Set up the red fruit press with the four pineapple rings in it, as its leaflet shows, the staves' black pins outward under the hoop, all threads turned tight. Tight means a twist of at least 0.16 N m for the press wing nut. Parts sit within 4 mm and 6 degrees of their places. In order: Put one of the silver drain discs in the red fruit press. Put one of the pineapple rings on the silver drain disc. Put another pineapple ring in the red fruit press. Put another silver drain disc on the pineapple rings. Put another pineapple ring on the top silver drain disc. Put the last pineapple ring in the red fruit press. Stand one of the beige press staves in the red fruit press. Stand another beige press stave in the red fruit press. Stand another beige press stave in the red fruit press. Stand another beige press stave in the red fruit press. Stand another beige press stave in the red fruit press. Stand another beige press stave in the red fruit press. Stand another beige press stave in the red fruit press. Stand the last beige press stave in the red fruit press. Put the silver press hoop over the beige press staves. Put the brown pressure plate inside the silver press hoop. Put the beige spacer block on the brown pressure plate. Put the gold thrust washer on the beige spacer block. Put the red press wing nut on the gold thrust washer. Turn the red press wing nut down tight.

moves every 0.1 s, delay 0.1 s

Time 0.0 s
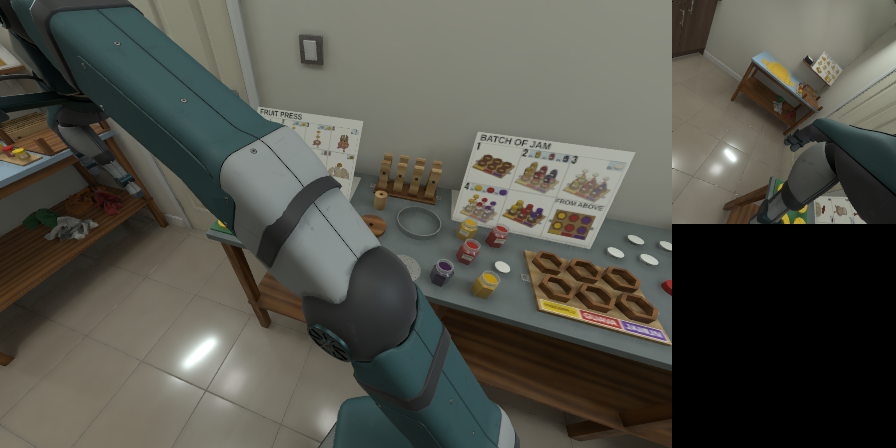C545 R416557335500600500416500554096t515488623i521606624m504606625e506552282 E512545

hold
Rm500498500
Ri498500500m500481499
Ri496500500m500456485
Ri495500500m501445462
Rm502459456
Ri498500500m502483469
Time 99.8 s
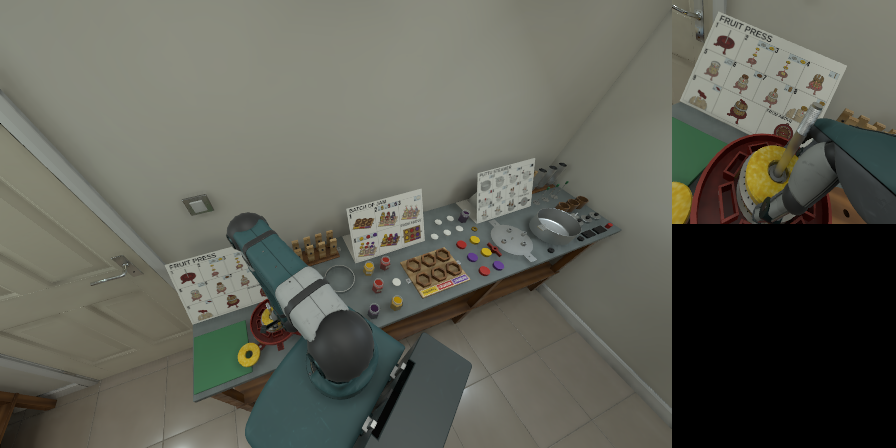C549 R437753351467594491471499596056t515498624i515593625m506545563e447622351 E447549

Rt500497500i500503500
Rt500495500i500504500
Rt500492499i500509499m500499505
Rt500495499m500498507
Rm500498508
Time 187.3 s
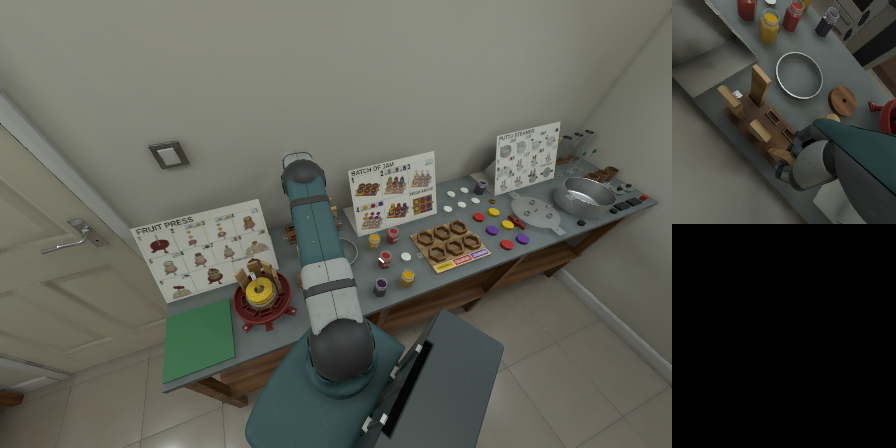C549 R461693448472580553537560429000t518552619i523554577m505554580e482590364 E447549

R489470465501477500500t501505496
R484473450500468500500t501505496
R483475444500463500500t502506496
R484476443500460500500t502509495
R485475443500457500500
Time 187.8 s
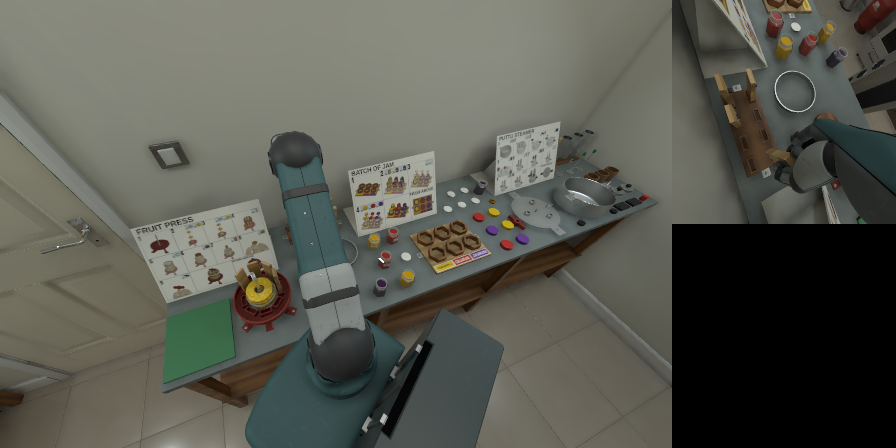C549 R454679426449579534566561457000t519551618i523553576m505553580e482564349 E447549

R485474443500455499500
R486473444500452499500
R486472445500450499500
R487471446501447499500
R487470447501444499500
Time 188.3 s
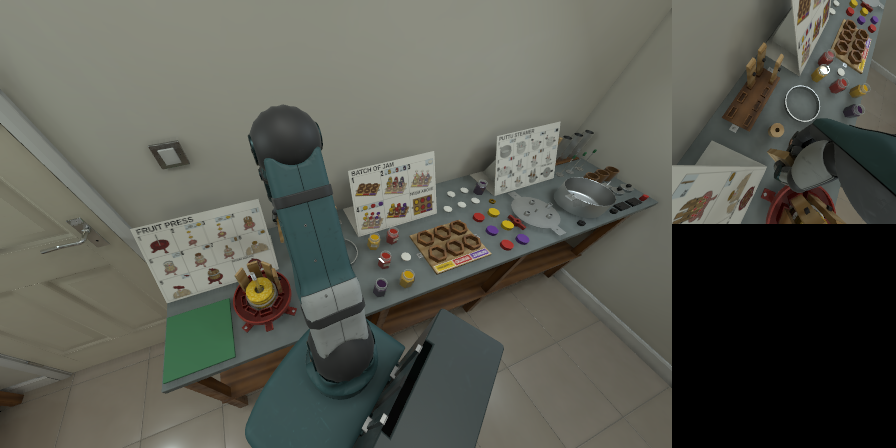C549 R446665393441580485576560525000t519551618i523553577m505553580e484546327 E447549

R488469449501442498500
R489469452501441498500
R491471456501441498500
R492474458501441498500
R491478463502441498500
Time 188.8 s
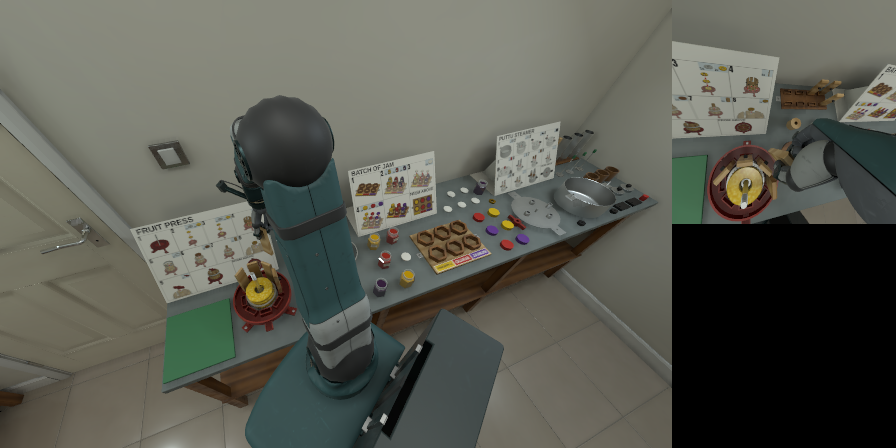C549 R443649366486582444514557581000t519552618i523553577m505553580e489538308 E447549

R490482467502441498500
R490486471502441498500
R488489475502441498500
R485494479502442498500
R482501483503442498500
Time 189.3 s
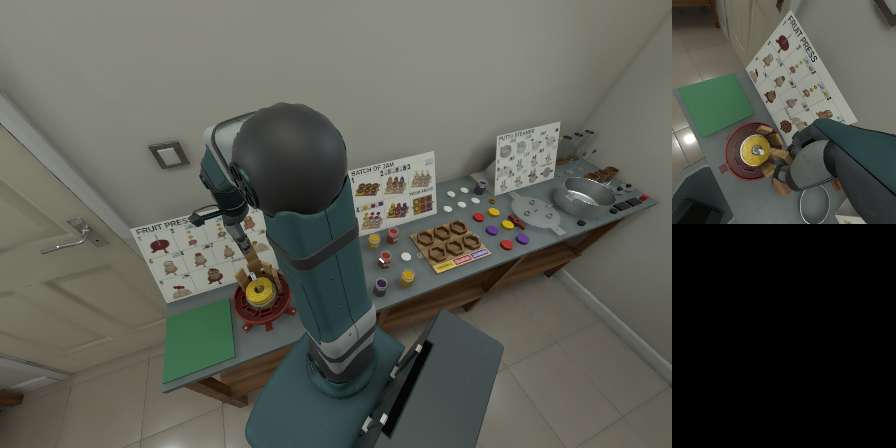C549 R440641350544584467434554552000t519552618i523553577m505553580e490536300 E447549

R478515487503442498500
R476531490503444498500
R477548493503454498500
R481559496502466499500
R488560498501480500500
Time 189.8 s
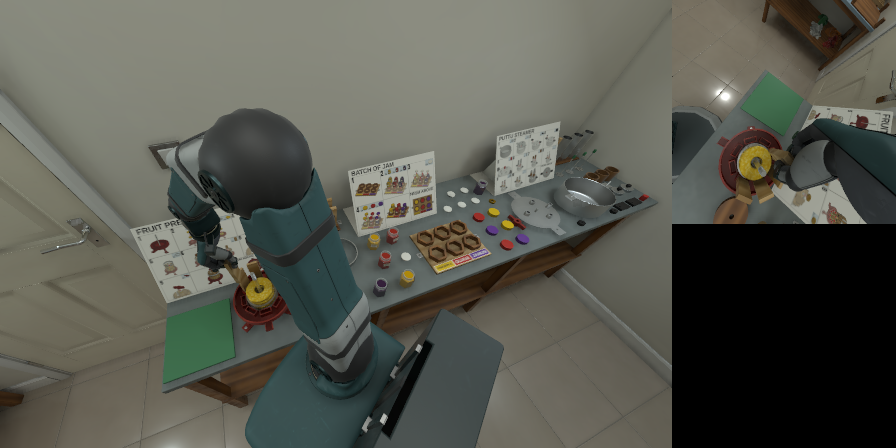C549 R429660347551582525422557474000t520552618i523553577m505553580e476540306 E447549

R494554499501491500500
R497539499
R498524499
R499512499
R500506499
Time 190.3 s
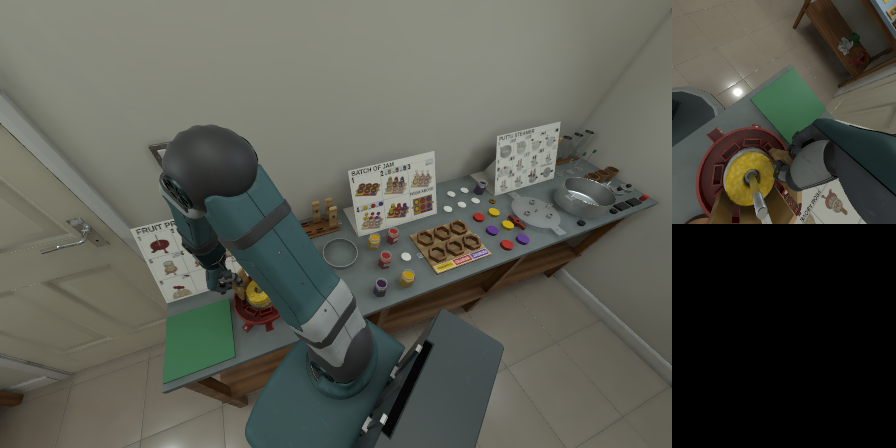C549 R427679346549582530424557468000t520552618i523553577m505553580e465548314 E447549

hold
hold
hold
R500502499500497500500
R499504498500495500500
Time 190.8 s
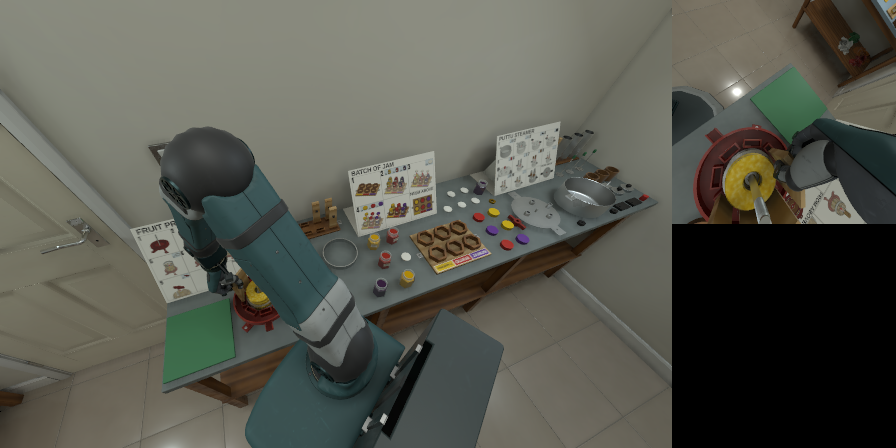C549 R427680346548582531424557467000t520552618i523553577m505553580e464548314 E447549

R499503498500496500500
R500502499500497500500
R501503498
R502504497
R502504496
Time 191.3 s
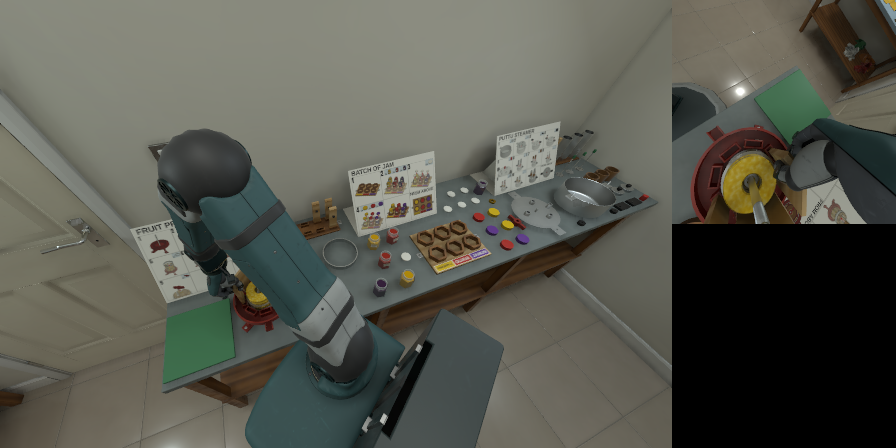C549 R427681345547582533426557464000t520552618i523553577m505553580e463549314 E447549

R502503496
R501503498
hold
R499501501
hold
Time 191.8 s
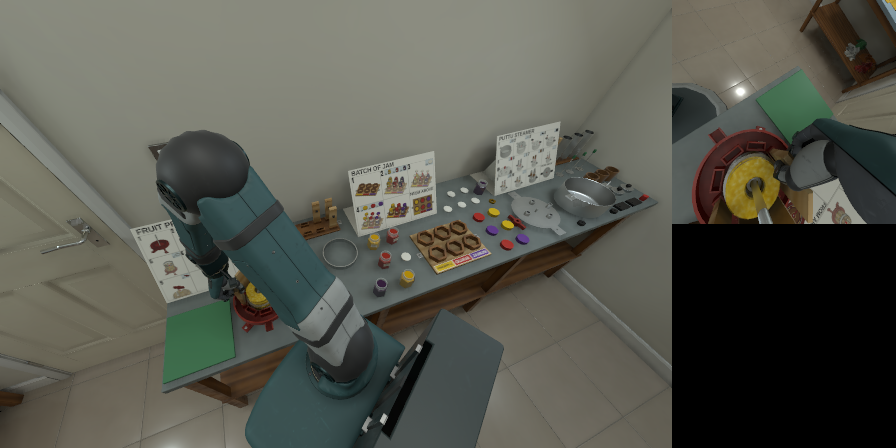C549 R427683344547582533426557464000t520552618i523553577m505553580e462549314 E447549

hold
hold
R498501503499500498500t499502499
R496502506497500496500
R496503506497500495500
R497505505497501496500
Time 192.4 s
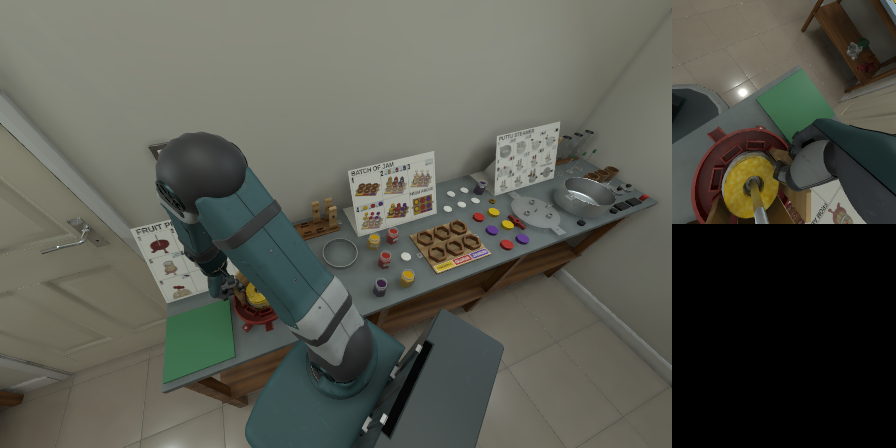C549 R426683346550581531429559462000t519551618i523553577m505553580e460551316 E447549

R498507504498501497500t499504498
R498508503499500498500t499503499
R499505501
R500502500
hold
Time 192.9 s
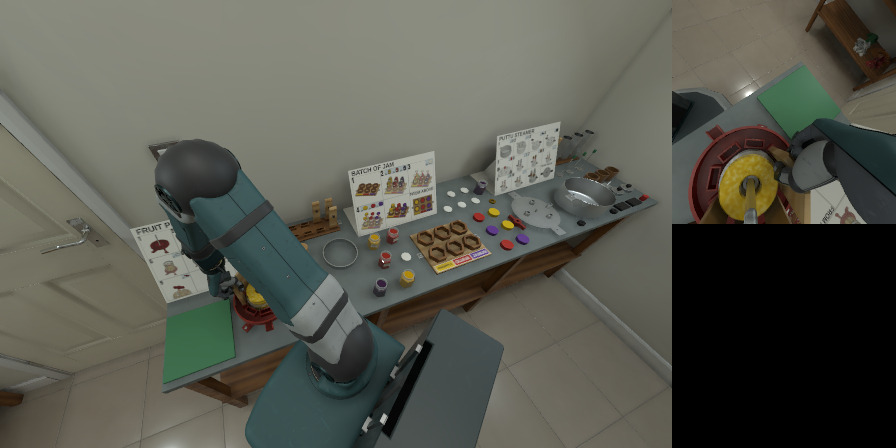C549 R425686347554580528431561461000t519550619i523553576m505553580e457554318 E447549

hold
Rt501494502
Rt499496502
Rt499496502
R501500501500500499500t500496501
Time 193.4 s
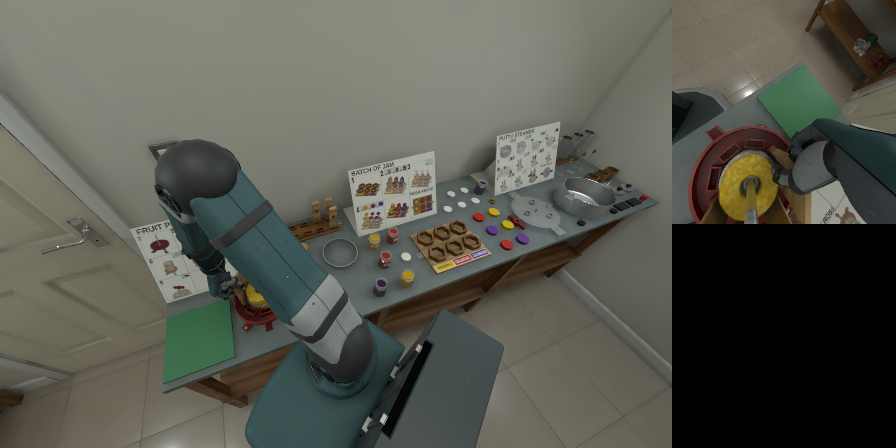C549 R425686347553580529431561461000t519545621i523552576m505553580e457554318 E447549

Rt500498501i500501500
R500500500t500498501
R500500500500500500500t500498500m500501500
R500500500t500498500
Rt500498500
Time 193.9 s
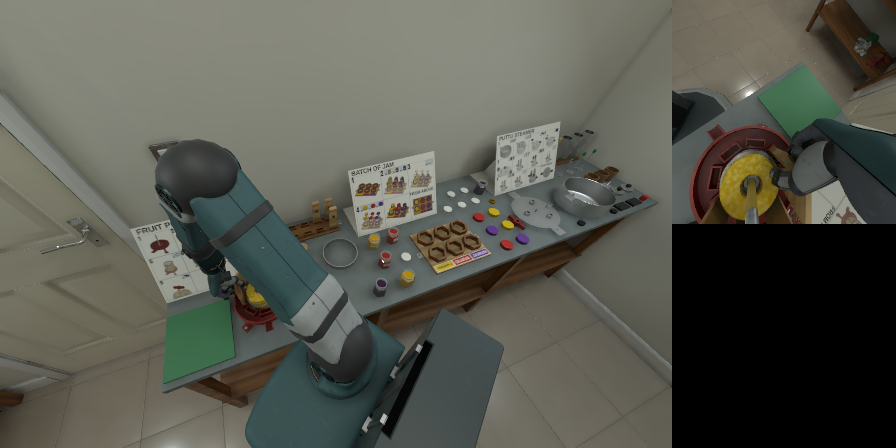C549 R426687347554579528431561461000t519541622i523553576m505553580e457554319 E447549

Rt500498500
Rt500498500
Rt500498500
R500498500t497495502
R500489500
R500478500500501500500t497497502
R503464500500505500500t499498501
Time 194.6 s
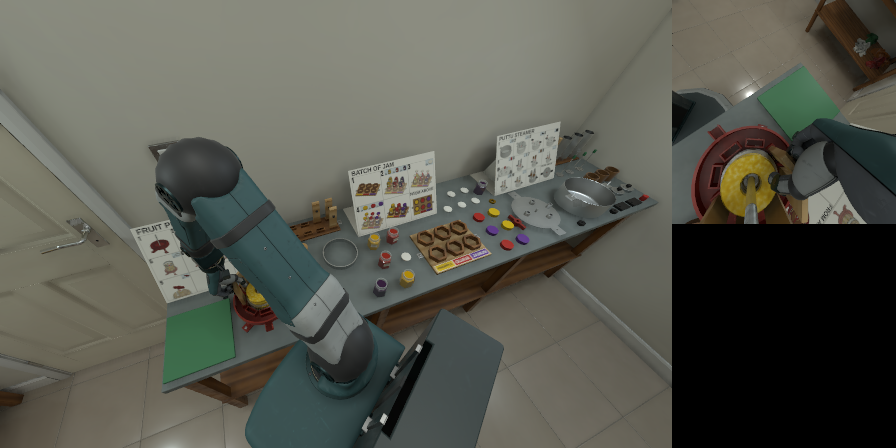C549 R426680347554579528430561462004t516535624i523553576m505554580e460552317 E447549

R508455502500512500500
R519460505500530500500
R529472509500548499500
R530487512500556499500
R526498514500557499500
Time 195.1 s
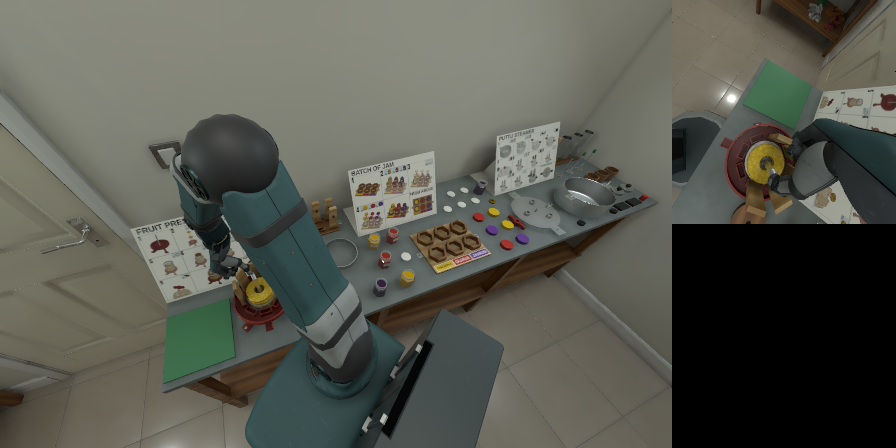C549 R437665349560579491421561511004t515534624i523553576m505554580e474543313 E447549

R522504517500557499500
R518506520501556500500
R516508523501556500500
R515510526501557500500
R514510530500557500500
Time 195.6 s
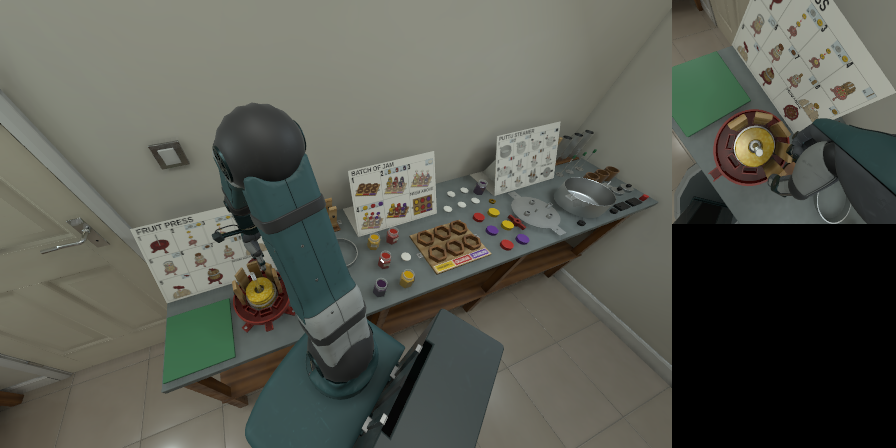C549 R445668359521579443473561574004t515534624i523553576m505554580e480544320 E447549

R513510533500556500500
R512511537501556500500
R512513541501557500500
R513514545501557500500
R515514549501557500500
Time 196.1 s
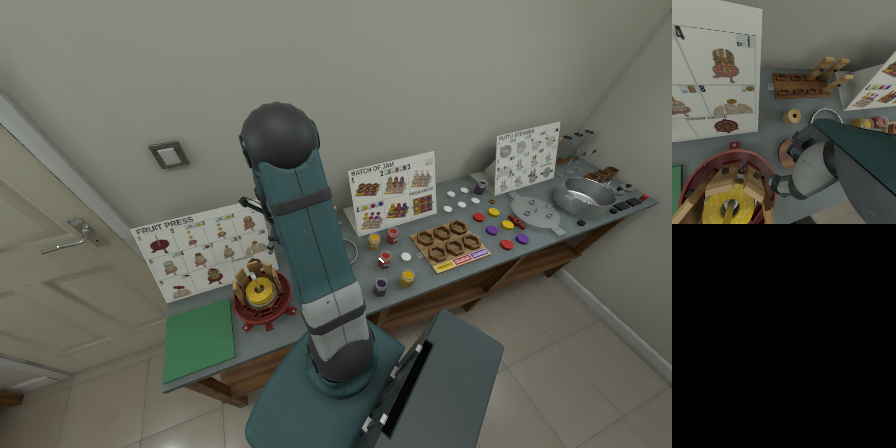C549 R450674380461580454553561560004t515534624i523553576m505554580e483549331 E447549

R516514553501556500500
R517514555501555500500
R518514556501552500500
R519513557501549500500
R520512557501546500500
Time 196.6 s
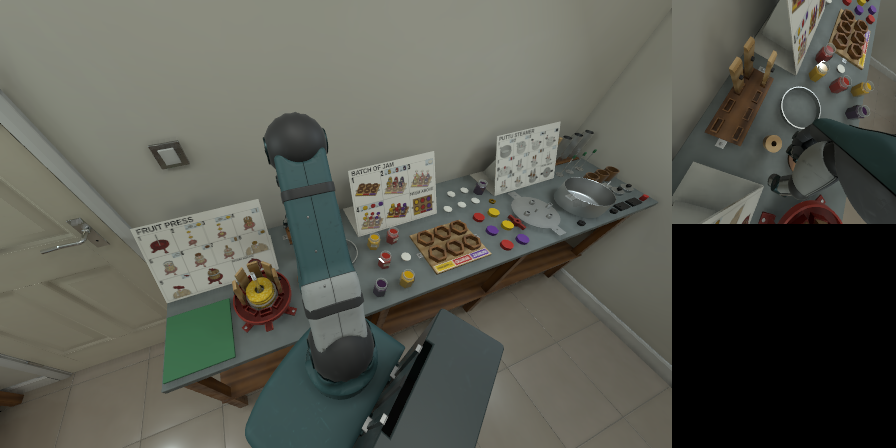C549 R459681412441580508579560488004t515534624i523553576m505554580e485560346 E447549

R520511557501543500500
R521511557501540500500
R521512556501538500500
R520511552501534500500
R519510544501528500500
